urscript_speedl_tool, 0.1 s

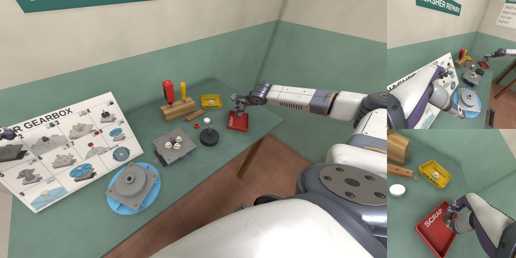R 244 529 593, 0 100 0, -8 0 100, 8, tips 15 35 124, 24 57 126, 6 58 125, -10 43 56, -22 42 51. L -448 271 168, 74 68 2, -3 7 -100, 96, tips 15 12 123, 21 -106 124, 4 -106 125, -13 -107 122, -28 -104 102. Base. Head -28 48. Camera 599, 0 74 67, 100 0 0

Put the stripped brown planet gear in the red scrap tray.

speedl(in_tool([-0.002, 0.000, 0.075, 0.00, 0.00, 0.00]), a=5) # right
rq_move(255) # right
set_thumb([0.000, 0.000, 0.000]) # right
set_index([0.000, 0.000, 0.000]) # right
set_middle([0.000, 0.000, 0.000]) # right
set_ring([0.000, 0.000, 0.000]) # right
set_little([0.000, 0.000, 0.000]) # right
speedl(in_tool([0.000, 0.000, 0.000, 0.00, 0.00, 0.00]), a=5) # left
rq_move(0) # left
set_thumb([0.000, 0.000, 0.000]) # left
set_index([0.000, 0.000, 0.000]) # left
set_middle([0.000, 0.000, 0.000]) # left
set_ring([0.000, 0.000, 0.000]) # left
set_little([0.000, 0.000, 0.000]) # left
set_base([0.000, 0.000, 0.00])
set_head([0.00, 0.00])
